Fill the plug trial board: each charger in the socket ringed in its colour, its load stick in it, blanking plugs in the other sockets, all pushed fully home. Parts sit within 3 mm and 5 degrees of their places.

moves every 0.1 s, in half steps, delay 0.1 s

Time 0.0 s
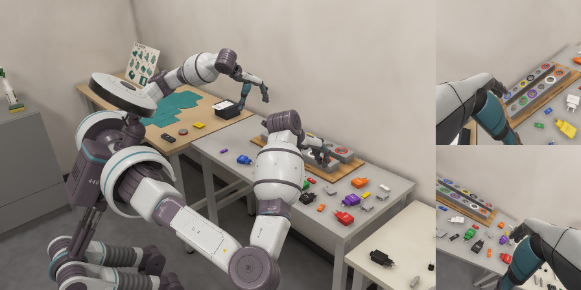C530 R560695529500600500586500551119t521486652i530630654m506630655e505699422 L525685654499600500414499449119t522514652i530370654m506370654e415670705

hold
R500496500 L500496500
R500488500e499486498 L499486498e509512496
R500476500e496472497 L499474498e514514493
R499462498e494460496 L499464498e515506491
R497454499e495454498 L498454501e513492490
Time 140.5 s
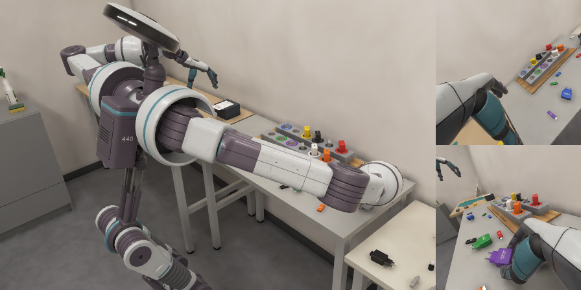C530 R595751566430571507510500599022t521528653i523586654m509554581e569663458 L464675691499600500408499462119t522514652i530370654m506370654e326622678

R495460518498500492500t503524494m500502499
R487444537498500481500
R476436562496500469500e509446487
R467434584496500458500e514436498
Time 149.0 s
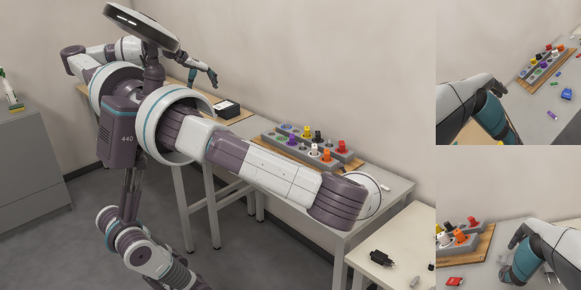C530 R610745562473571565592500539033t522521653i522594655m509555593e556650427 L464675691499600500408499462119t522514652i530370654m506370654e326622678

R501506497
hold
hold
hold
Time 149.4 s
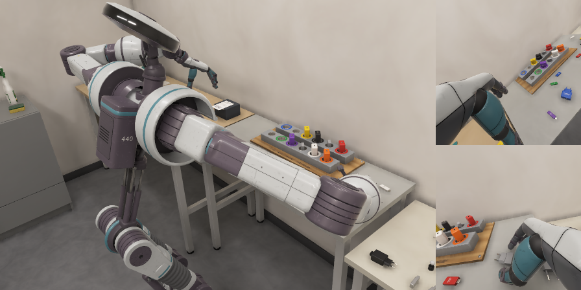C530 R610747561473571565593500538033t522521653i522594655m509555593e555653427 L464675691499600500408499462119t522514652i530370654m506370654e326622678

R508502503
R513506505499502498500
R514516507
R508528503500502500500
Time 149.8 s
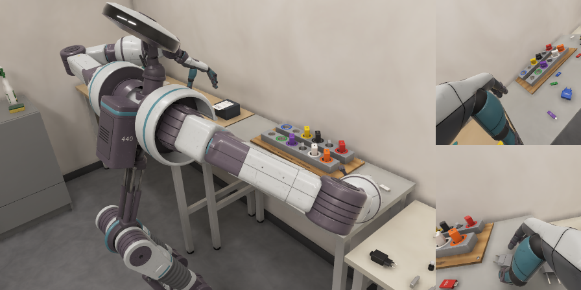C530 R612749562474572565593500537033t522521653i522594655m509555593e556655428 L464675691499600500408499462119t522514652i530370654m506370654e326622678

R508524503
R504518500
R502508499
Rt499501500
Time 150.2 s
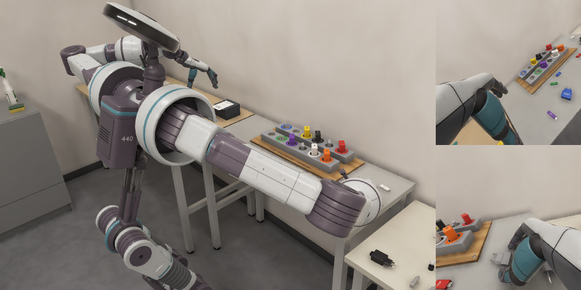C530 R613752563475571566593500537033t522521653i522594655m509555593e556657429 L464675691499600500408499462119t522514652i530370654m506370654e326622678

hold
Rt498501500
hold
Rt498503500i500496500
Rt498505500i500494500
hold
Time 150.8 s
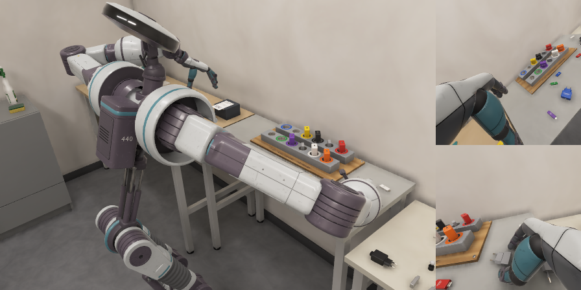C530 R613752562475571566593500537031t523523653i522592655m509555593e556657429 L464675691499600500408499462119t522514652i530370654m506370654e326622678

Rt498505500i500494500
Rt498504500i500494500
Rt498504500i500493500
Rt498505500i501493500
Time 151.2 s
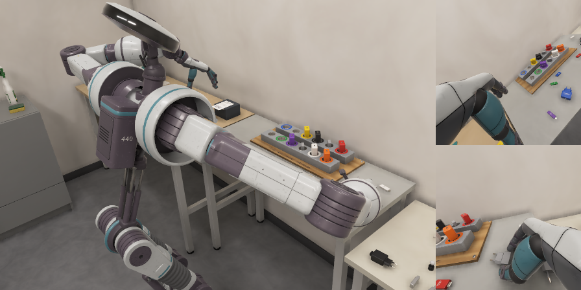C530 R613752562475571566593500536024t523526654i522586655m509555593e556657429 L464675691499600500408499462119t522514652i530370654m506370654e326622678

Rt498505500i501493500
Rt498506500i501493500
Rt498502499i500497499
Rt498509498i501492498m500500498
Rt499517496i502485495m500499496
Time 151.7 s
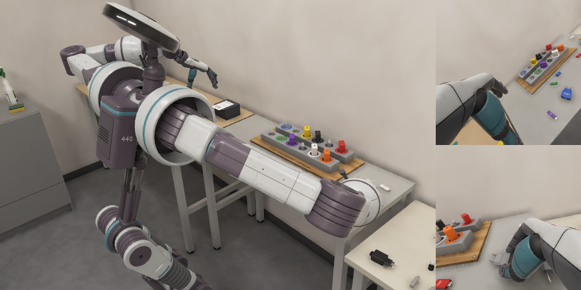C530 R613752562475571566593500537019t524528654i523580655m509555593e556657429 L464675691499600500408499462119t522514652i530370654m506370654e326622678

R500504500t500522495i503481494
Rm500500496
Rm500500496
Ri503481494m500500496
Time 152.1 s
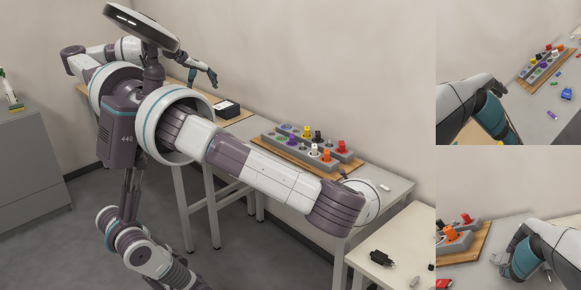C530 R613752562474571565593500537017t524529653i523579655m509554588e556657429 L464675691499600500408499462119t522514652i530370654m506370654e326622678

Rm500500496
hold
Rm500500496
R500502500
R501490502499500498500m500500496
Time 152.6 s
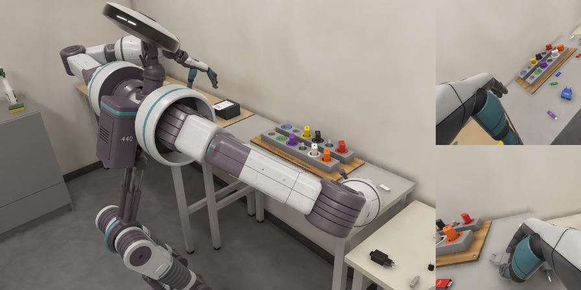C530 R613752562474571565593500537017t524529654i523579655m509554583e556657429 L464675691499600500408499462119t522514652i530370654m506370654e326622678

R500472504
R497442512496498497500t500518496i502484496m500501498
R491418524492494497500t501512498i502490498m500502498
R484404547486488493500t501511498
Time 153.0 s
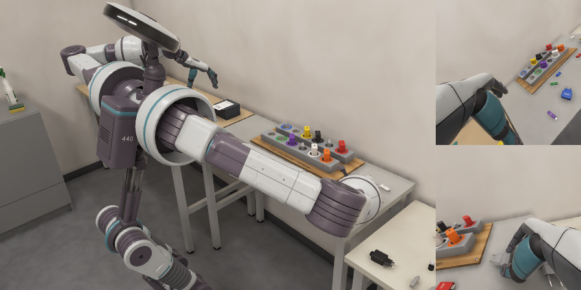C530 R613747563475572565593499537017t522530653i523579655m509555579e556655428 L465675691499600500408499462119t522514652i530370654m506370654e326622678

R480406567478484490500t502512497i502488496m500501500
R474418585473480489500t502514497i502485496
R473428594469476486500t502516496i502484495
R471444599470476483500t502519496i503482495
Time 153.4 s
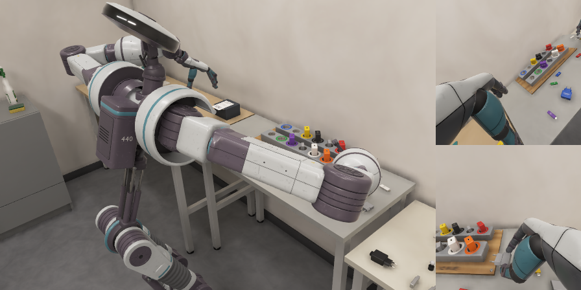C530 R608727577474583549588499548018t522530653i523580655m509556579e563646436 L464675691499600500408499462119t522514652i530370654m506370654e326622678

R472452601470476483500t502520495i503481494
R470464600472476482500t502517496i502483495
R471466599473476480500t502519495i502481494e547486606
R469474599472476478500t502517496i502483495e544484612
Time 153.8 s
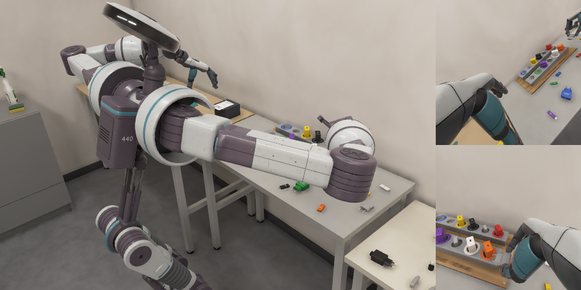C530 R603718596479594527579500562018t522530653i523580655m509556579e572645455 L464675691499600500408499462119t522514652i530370654m506370654e326622678

R469476599474476477500t502515497i502485496e539482616
R469482599474476477500t502517496i503483495e532484620
R471486598476478476500t502515497i502485496e526484622
R469486599477478473500t501513497i502487496e519482626
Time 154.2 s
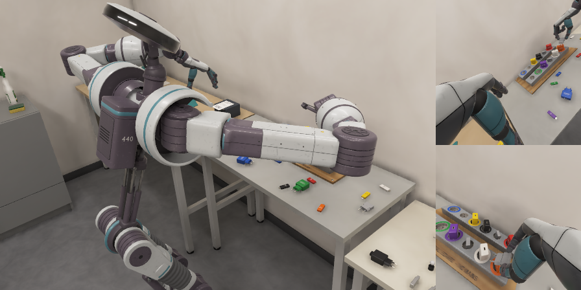C530 R598715612490599509569500573018t523530653i523580655m509556579e578643473 L464675691499600500408499462119t522514652i530370654m506370654e326622678

R468490597478476473500t502515497i502485496e512482625
R468490597478476473500t502517496i503483495e505480624
R468494597480476472500t502519496i503481495e500482623
R467496595482478471500t502520495i503480494e493482622
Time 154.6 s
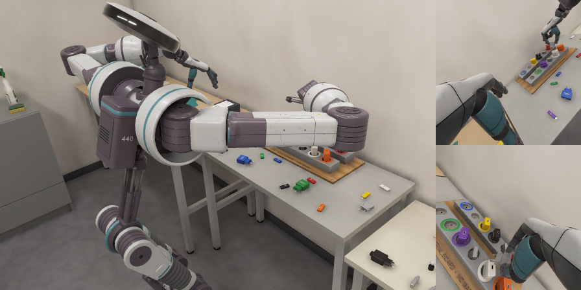C530 R593712631507600493556501583018t523530653i523580655m509556579e581639498 L464675691499600500408499462119t522514652i530370654m506370654e326622678

R467498595482476471500e487484619
R468496597483476468500e480484618
R467502595485476467500e475488616
R467506595487478468500e470492611
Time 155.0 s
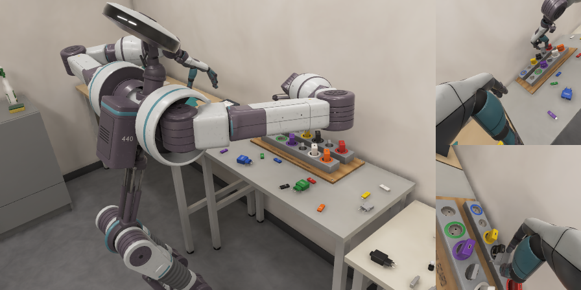C530 R587711652532593483540503591018t523530653i523580655m509556579e577635528 L464675691499600500408499462119t522514652i530370654m506370654e326622678

R467510595487478468500e464496607
R466518593489476468500e461502605
R468522592491476467500e455506598
R471534584492478468500e456516589
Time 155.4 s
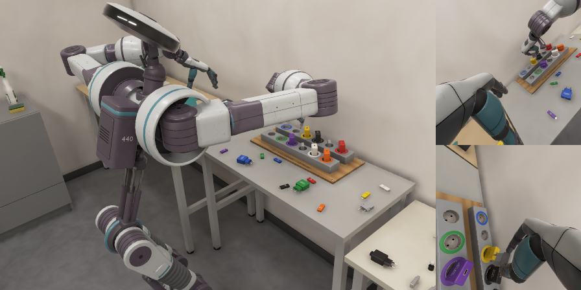C530 R582713669552584482528504596018t523530653i523580655m509556579e571634545 L464675691499600500408499462119t522514652i530370654m506370654e326622678

R474544576494480472500e455524578
R482552555497484479500e465532556
R487550535500490487500e474532534
R495542513501494493500e486526518
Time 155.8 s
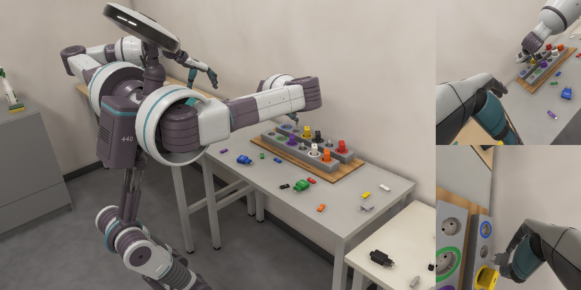C530 R577720685569571486516505599018t523530653i523580655m509556579e562638561 L464675692499600500408499462119t522514652i530370654m506370654e326622678

R498530505
R502514499t502518496i503482495
Rt502512498i502488497
Rt501509499i501491498
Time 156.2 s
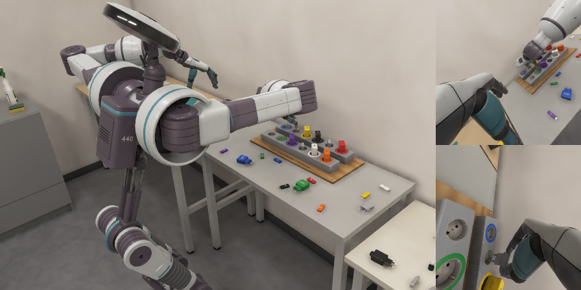C530 R577726687571569488513504599018t523530653i523580655m509556579e560642564 L464675691499600500408499462119t522514652i530370654m506370654e326622678

hold
hold
Rt501510498
hold
hold
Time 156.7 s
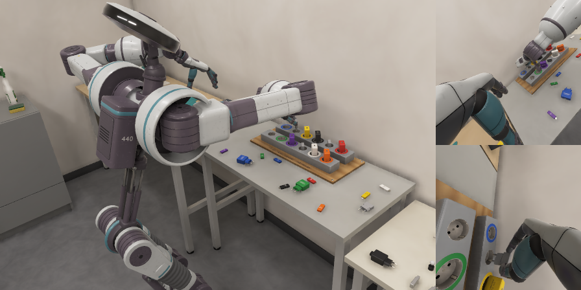C530 R577726687571569488513504599018t524530654i523580655m509556579e561642563 L464675691499600500408499462119t522514652i530370654m506370654e326622678

R502504499501500502500
R502510499
R502522499501498502500
R500528500
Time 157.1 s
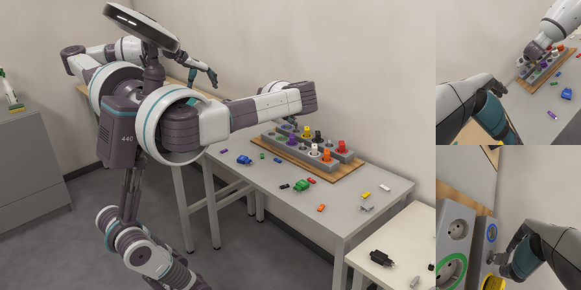C530 R577727687571570488513504599018t524530654i523581655m509556579e561644563 L464675691499600500408499462119t522514652i530370654m506370654e326622678

R502530499
R500526500
R500522500
R500518500
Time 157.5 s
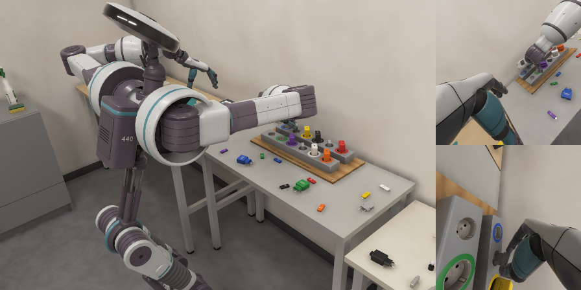C530 R577732687571570489512504599018t524530654i523581655m509556579e560647563 L464675691499600500408499462119t522514652i530370654m506370654e326622678

Rt502511498i502488497
Rt502513497i502486496
R500504500t501511498i501488497
Rt501510498i501489497
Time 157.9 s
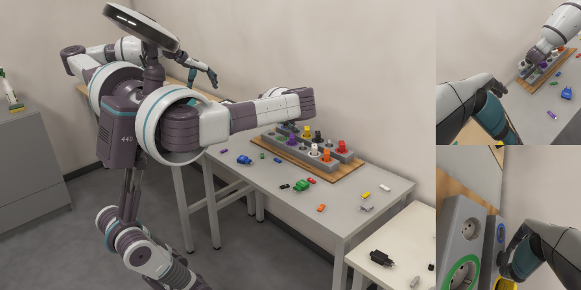C530 R577734687571570489512503599018t523530654i523580655m509556579e560648563 L464675691499600500408499462119t522514652i530370654m506370654e326622678

Rt502512498i502488497
Rt501514497i502486496
Rt502516496i503484495
Rt502518496i503482495
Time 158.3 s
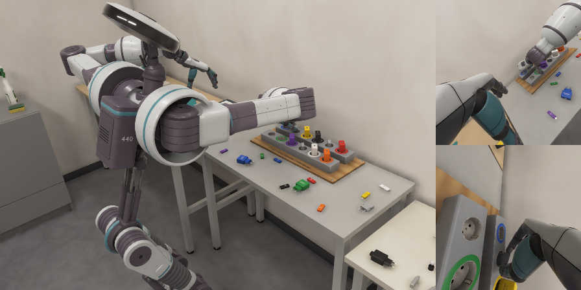C530 R577734687571570489512503599018t523530653i523580655m509556579e560648563 L464675691499600500408499462119t522514652i530370654m506370654e326622678

Rt502520495i503480494
Rt501510498i501490497
Rt500499500i500499500
R502504499i500501500
Rt500499500
Rt500499500i500501500
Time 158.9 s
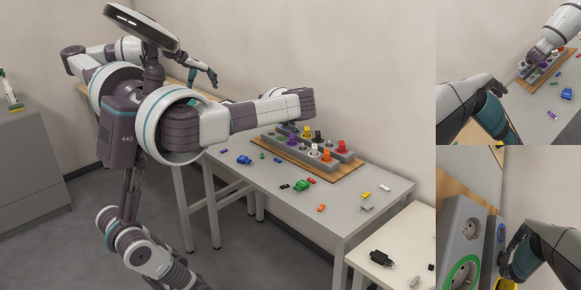C530 R577735687571570489512503599021t523528654i523582655m509556579e560649563 L464675691499600500408499462119t522514652i530370654m506370654e326622678

Ri500501500
R500492500t500495500i499505500m500500501e501490502
R499482498t500492500i499511499m500499506e504484498
R499470489503500501500t499492500i499511500m500500507e514478487
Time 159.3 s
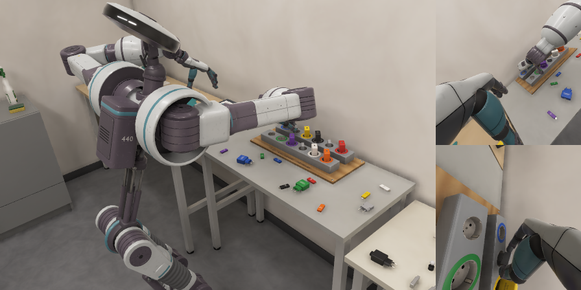C530 R577734687571570489512503599025t523526654i522585655m509556579e560648563 L464675691499600500408499462119t522514652i530370654m506370654e326622678

R498464472t498496500i499508500m499500507e524474471
R499470456502500499500t499500500m499500507
R498486453502500499500t499502500m500499506
R499506461m500500503
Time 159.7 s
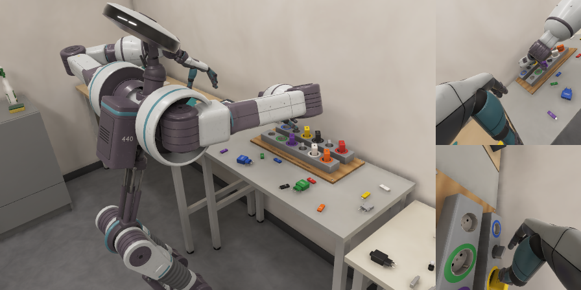C530 R577728679571570491512501599034t522521654i521595655m508555590e565643556 L464675691499600500408499462119t522514652i530370654m506370654e326622678

R500518480m500500502
R500522496m500500502
R498524501
R498524501i500499500m500499501
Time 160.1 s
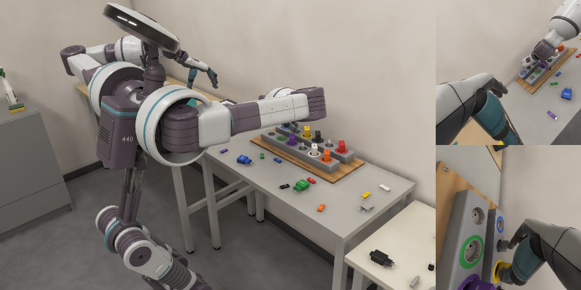C530 R577731677571570491512501599034t522522654i521596655m509555592e566645554 L464675691499600500408499462119t522514652i530370654m506370654e326622678

R499528498e494510507
R501526497i501497499
Ri501497499
hold
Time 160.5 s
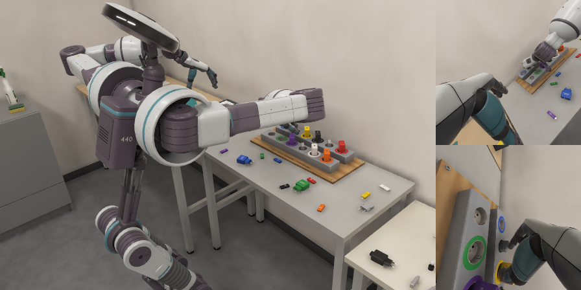C530 R576732677571569492512499599033t522522654i521595654m509554592e565646554 L464675691499600500408499462119t522514652i530370654m506370654e326622678

R500520500
R500520500495500503500
Ri501497501
hold
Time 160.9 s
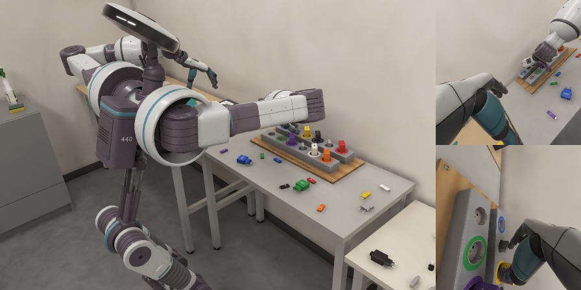C530 R577732677572569492513498599033t522522654i521595654m509554592e565647554 L464675691499600500408499462119t522514652i530370654m506370654e326622678

hold
R501506497
R504490494494498505500
R510462480494496507500
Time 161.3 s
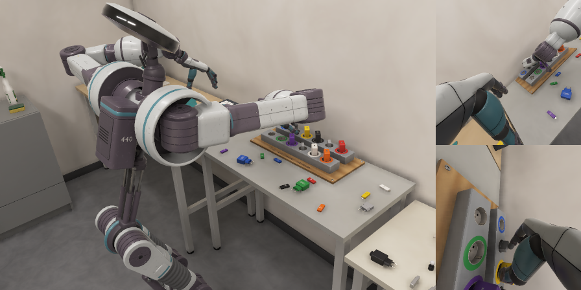C530 R576732676571570492512499599032t522522654i522594655m509554592e566646553 L464675691499600500408499462119t522514652i530370654m506370654e326622678

R516434459497494508500e533444447
R527428430499490512500i500501500e545436413
R533442405501488515500i499502500e550444384
R540462393500486520500e547458365
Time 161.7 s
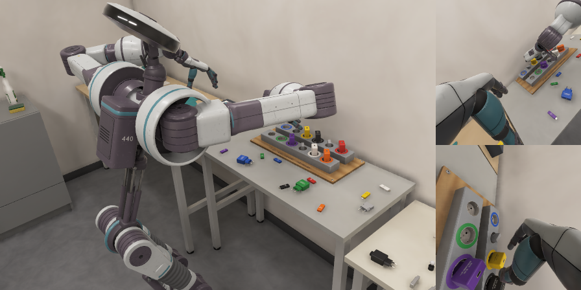C530 R580721667568573494507501600031t522522654i522593655m509554592e572638544 L464675692500600500408500462119t522514652i530370654m506370654e326622678

R543474389500486520500e539464358
R544488387499484521500e529468358
R543494385499484521500e520470363
R543498385499484521500e511468369
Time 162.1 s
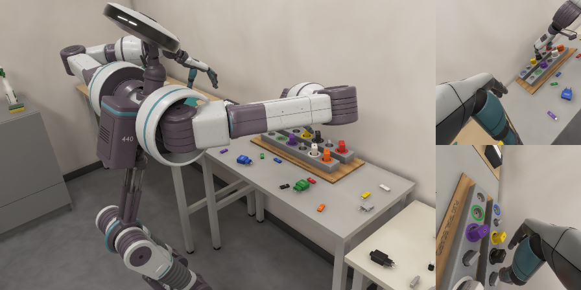C530 R588716645558581501496501600032t522522654i521594655m509554592e580630516 L465675691500600500407500462119t522514652i530370654m506370654e326621678

R543504385499484521500e504468377
R544506387497484521500
R545510388497486521500
R542514392496486520500e488452413
